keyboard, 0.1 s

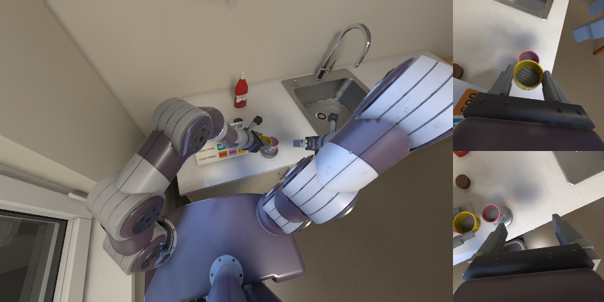R 338 569 366, 0 84 54, 100 -1 0, 94. L 163 606 401, 68 64 35, 46 -1 -89, 59. Camera 739, 0 86 50, 100 0 0

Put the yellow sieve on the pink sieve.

L> d10 w5 l1 x6
